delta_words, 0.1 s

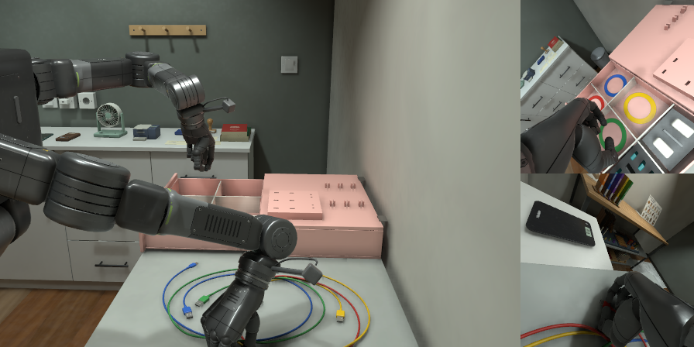R -41 529 601, -1 100 -1, -65 -2 -76, 0, tips 18 35 106, 20 57 107, 7 44 67, -9 40 60, -21 39 54. L -149 359 1116, -6 97 -25, -21 -26 -94, 11, tips 17 -29 106, 17 -66 108, 6 -43 74, -10 -40 66, -22 -39 59. Base. Camera 1324, 0 31 95, 100 0 0

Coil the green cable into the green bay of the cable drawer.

R up 1 tipaway 0 close 1t501509496i501492496m500500497r500500499l500500499 L right 0 close 1t500499499i500500500m500500499r500500499l500500499 B500500500
